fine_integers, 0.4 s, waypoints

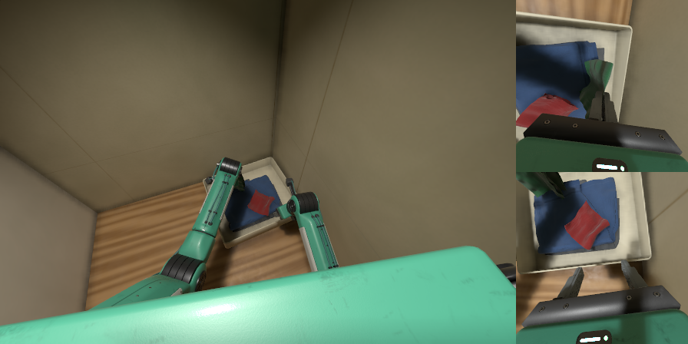R 487 -179 178, 38 12 -92, 31 -95 0, 72. L 685 31 176, 43 4 -90, 90 9 43, 3. Base. Head -9 52. Camera 129 -12 922, 61 -9 -79, -15 -99 0
48717,-17931,17784,-29765,-4719,-6174,7238,68547,3075,17562,18826,20771,4732,294,0,0,0,-1506,9019

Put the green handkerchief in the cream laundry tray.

48715,-17916,17780,-29764,-4719,-6174,7238,68596,3104,14364,18372,20290,5454,392,-4,-2,-4,-1488,9048
